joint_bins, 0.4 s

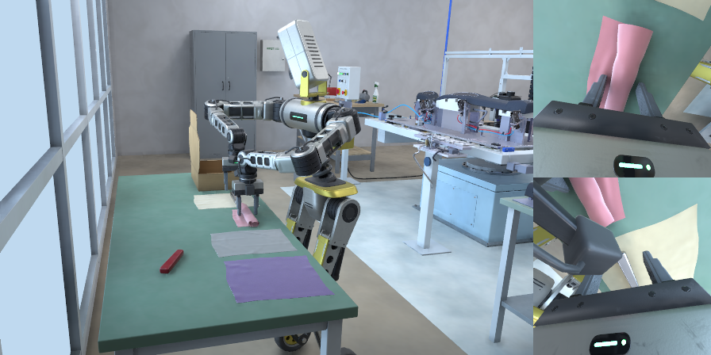R joints 91 31 -105 118 -96 77 -157, 346 -81 77, 0 0 -100, 90 -43 0, 70. L joints 70 26 -93 106 69 -84 -24, 370 55 17, 0 0 -100, -96 26 0, 52. Torso joints 454. Base. Camera 1180 1539 580, -50 -83 -25, -86 51 2

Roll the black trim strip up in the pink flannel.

128 128 128 128 128 128 128 161 128 128 128 128 128 128 128 105 128 128 128 128
